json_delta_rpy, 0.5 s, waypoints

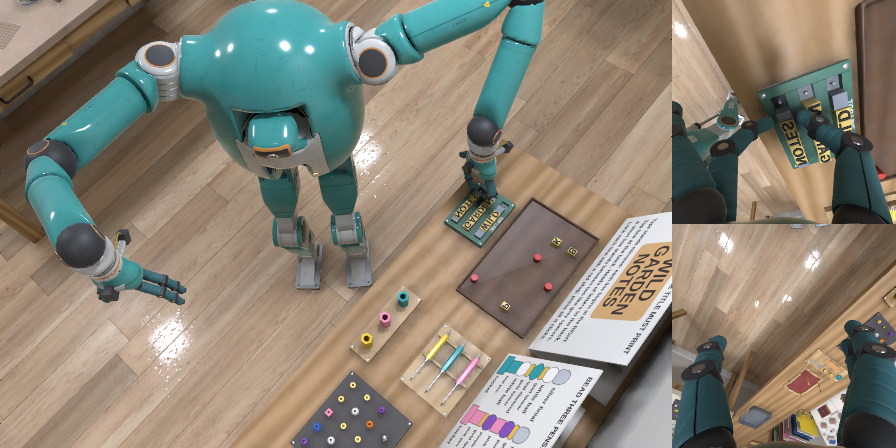R 529 -228 339, 0 0 -100, 0 100 0, 126, tips 0 -75 146, 12 74 147, -12 74 147. L 166 476 45, 4 5 -100, 90 44 6, 68, tips 0 23 145, 12 -104 128, -12 -19 147. Base. Camera 910 274 1361, -45 -11 -89, 0 99 -12

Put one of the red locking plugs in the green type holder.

{"right": {"position": {"x": 0.0, "y": -0.1, "z": 0.1}}, "left": {"position": {"x": 157.7, "y": 83.0, "z": 16.2}, "rotation": {"roll": -2.9, "pitch": 2.8, "yaw": 32.9}, "grip": 0.52, "thumb": {"thumb_x": 0.0, "thumb_y": -2.0, "thumb_z": 1.1}, "index": {"index_x": 0.0, "index_y": 0.5, "index_z": 0.5}, "middle": {"middle_x": 0.0, "middle_y": -0.3, "middle_z": 0.1}}, "base": {"forward": 0.0, "left": 0.2, "turn_left": 0.0}}
